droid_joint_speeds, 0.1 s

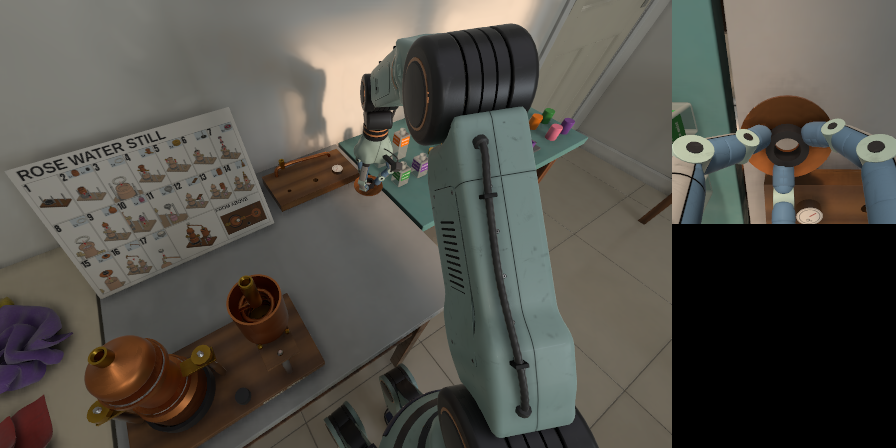R joints 23 33 82 5 55 -86, 509 -223 64, 1 0 -100, 50 87 0, 27, tips 0 -20 146, 21 12 146, -19 10 146. Torso joints 184. Base. Camera 43 170 627, 53 -33 -78, -52 -85 0

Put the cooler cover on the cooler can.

[-0.08, -0.43, 0.12, -0.03, 0.31, 0.12, 0.91, 0.000, 0.000, 0.000, 0.000, 0.000, 0.000, 0.000, 0.000, 0.000, 0.000, 0.000, 0.000, 0.00]
